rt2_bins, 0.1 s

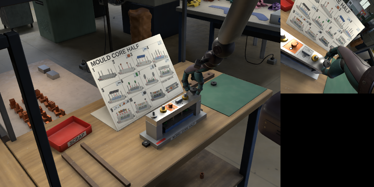R 567 7 125, -1 -1 -100, 98 20 -1, 34, tips 15 22 124, 24 72 125, 6 71 125, -10 41 66, -21 40 59. Base. Camera -211 664 702, 76 -41 -50, -50 -87 -6

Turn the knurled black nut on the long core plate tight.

0 127 128 127 129 130 149 164 128 128 128 128 128 128 128 128 128 128 128 128 128 128 128 128 128 128
